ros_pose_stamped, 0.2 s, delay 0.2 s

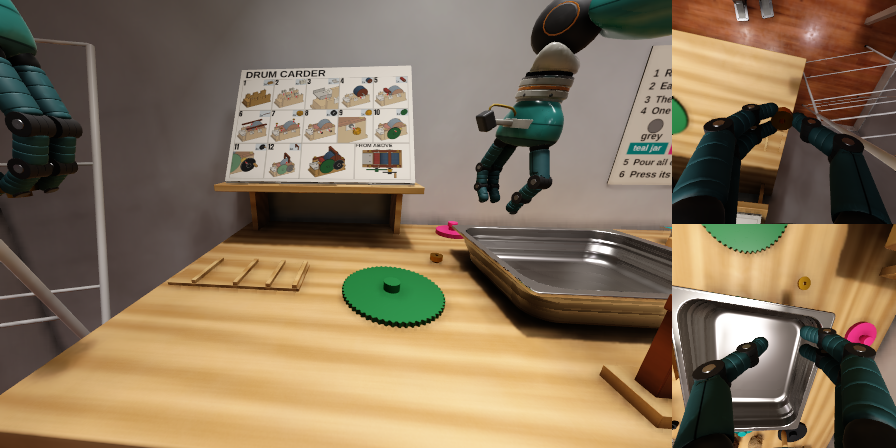R 536 -377 1004, 14 5 -99, 99 -6 14, 34, tips 0 -26 146, 12 25 146, -12 25 147. L 459 208 1061, 2 -1 -100, 15 99 -1, 13, tips 0 16 145, 12 -14 145, -12 -14 146. Base. Head -12 17. Camera 200 -19 1083, 93 -20 -30, -21 -98 0
right_pose: {position: {x: 0.5358, y: -0.3772, z: 1.0039}, orientation: {x: 0.727, y: 0.683, z: 0.067, w: 0.030}}
right_gripper: {position: 0.0344}
right_thumb: {thumb_x: 0.0000, thumb_y: -0.0264, thumb_z: 0.1455}
right_index: {index_x: 0.0115, index_y: 0.0252, index_z: 0.1465}
right_middle: {middle_x: -0.0115, middle_y: 0.0249, middle_z: 0.1467}
left_pose: {position: {x: 0.4589, y: 0.2084, z: 1.0614}, orientation: {x: 0.074, y: 0.997, z: -0.006, w: 0.008}}
left_gripper: {position: 0.0128}
left_thumb: {thumb_x: 0.0000, thumb_y: 0.0157, thumb_z: 0.1455}
left_index: {index_x: 0.0115, index_y: -0.0143, index_z: 0.1453}
left_middle: {middle_x: -0.0115, middle_y: -0.0140, middle_z: 0.1460}
base: {forward: 0.0000, left: 0.0000, turn_left: 0.000}
head: {pan: -0.207, tilt: 0.300}

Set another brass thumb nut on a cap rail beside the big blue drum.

right_pose: {position: {x: 0.5893, y: -0.3352, z: 0.9650}, orientation: {x: 0.797, y: 0.599, z: 0.071, w: 0.018}}
right_gripper: {position: 0.0345}
right_thumb: {thumb_x: 0.0000, thumb_y: -0.0265, thumb_z: 0.1455}
right_index: {index_x: 0.0115, index_y: 0.0253, index_z: 0.1466}
right_middle: {middle_x: -0.0115, middle_y: 0.0258, middle_z: 0.1466}
left_pose: {position: {x: 0.4587, y: 0.2084, z: 1.0615}, orientation: {x: 0.074, y: 0.997, z: -0.006, w: 0.008}}
left_gripper: {position: 0.0000}
left_thumb: {thumb_x: 0.0000, thumb_y: -0.0033, thumb_z: 0.1374}
left_index: {index_x: 0.0115, index_y: 0.0005, index_z: 0.1386}
left_middle: {middle_x: -0.0115, middle_y: 0.0008, middle_z: 0.1399}
base: {forward: -0.0001, left: -0.0002, turn_left: 0.000}
